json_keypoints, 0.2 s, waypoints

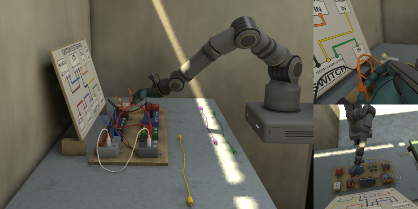R 654 -40 105, 76 26 -59, 31 -95 -2, 3, tips 15 27 90, 16 48 92, 6 37 53. Base. Camera 536 1353 470, 1 -97 -26, -100 -1 1
{"arm": {"points": [562.1, -71.3, 176.3, 650.2, -29.2, 105.7, 657.3, -50.8, 105.3], "thumb": [15.1, 27.1, 90.4], "index": [15.7, 48.1, 91.7], "middle": [5.6, 36.9, 53.2]}, "base": [0.0, 0.0, 0.000]}

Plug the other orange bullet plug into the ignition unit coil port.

{"arm": {"points": [569.1, -70.5, 153.0, 658.8, -28.4, 84.5, 665.6, -47.4, 84.7], "thumb": [16.8, 42.5, 81.9], "index": [18.3, 33.9, 82.3], "middle": [5.5, 36.9, 53.8]}}
